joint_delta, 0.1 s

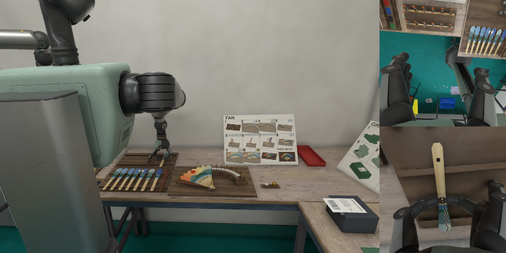R joints 78 4 -116 45 -61 10 47, 634 -85 7, 1 3 -100, 0 100 3, 9, tips 0 -15 129, 23 89 139, 0 12 130, -23 95 135. L joints 161 55 -143 119 -84 35 -132, 418 360 415, -1 0 -100, 0 -100 0, 126, tips 0 76 145, 23 -74 147, 0 -74 147, -23 -74 147. Torso joints 824. Base. Camera -510 -392 632, 94 11 -33, 10 -99 -5

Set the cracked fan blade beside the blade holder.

R500500500500500500500491t500502499i500501500m500497499r500500500 B500500500
